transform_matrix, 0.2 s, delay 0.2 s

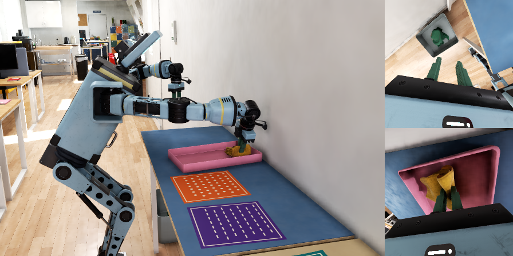R 646 -404 45, -8 34 -93, 13 -93 -35, 13. L 465 299 137, 0 0 -100, -70 -71 0, 36. Base. Camera 104 -1976 589, 19 95 -26, 98 -20 -1
right matrix: 0.988 0.126 -0.084 0.646 0.148 -0.927 0.345 -0.404 -0.035 -0.353 -0.935 0.045; gripper: 0.013
left matrix: 0.711 -0.703 0.001 0.465 -0.703 -0.711 -0.002 0.299 0.002 0.001 -1.000 0.137; gripper: 0.036
base: 0.000 0.000 0.000

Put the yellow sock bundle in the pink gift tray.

right matrix: 0.989 0.117 -0.091 0.648 0.144 -0.900 0.410 -0.418 -0.034 -0.419 -0.907 0.037; gripper: 0.008
left matrix: 0.711 -0.703 0.001 0.465 -0.703 -0.711 -0.003 0.299 0.002 0.001 -1.000 0.137
